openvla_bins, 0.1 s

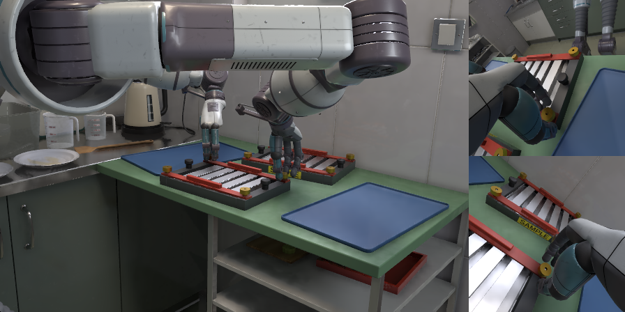R 141 44 1408, -1 97 26, 55 -21 81, 36, tips 21 30 153, 30 86 155, 6 86 155. L -82 -10 1581, -4 96 28, -11 -28 95, 35, tips 21 -30 153, 30 -86 154, 5 -86 154. Base. Camera 477, 2 -96 -27

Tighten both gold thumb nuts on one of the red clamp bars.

128 128 128 129 107 122 77 128 128 128 128 128 128 128 128 128 128 128 128 129 107 122 76 128 128 128 128 128 128 128 128 128 128 128 128
